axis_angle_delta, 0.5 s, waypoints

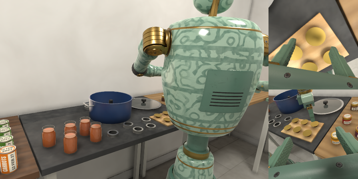R 325 -264 190, 34 89 -29, 93 -36 0, 90. L 411 -4 82, 0 1 -100, -30 -96 -1, 70. Base. Camera -808 419 479, 96 -11 -25, -10 -99 6

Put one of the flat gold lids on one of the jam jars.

right position: 0.0 0.0 0.0
left position: 0.2 -0.6 -5.3; rotation: -0.10 -0.16 0.98 3.6
base: 0.0 0.0 0.0
